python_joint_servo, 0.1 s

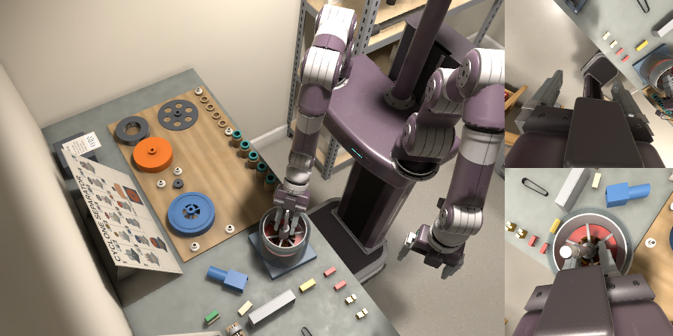R joints -40 32 46 96 0 -28 0, 394 93 139, 43 36 -83, 64 -77 0, 36. L joints 52 1 20 123 0 35 -20, 234 411 320, 0 1 -100, 53 -85 0, 94. Torso joints 850. Base. Camera 806 540 1313, -31 -47 -82, -85 53 1
right.servo_j([-0.699, 0.550, 0.800, 1.680, 0.001, -0.486, 0.005])
right.gripper.move(0.036)
left.servo_j([0.906, 0.025, 0.355, 2.151, -0.002, 0.603, -0.347])
left.gripper.move(0.094)
torso.move(0.850)
base.move(0.000, 0.000, 0.000)

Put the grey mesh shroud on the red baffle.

right.servo_j([-0.699, 0.549, 0.798, 1.680, 0.004, -0.481, 0.003])
left.servo_j([0.907, 0.025, 0.355, 2.150, -0.001, 0.604, -0.348])
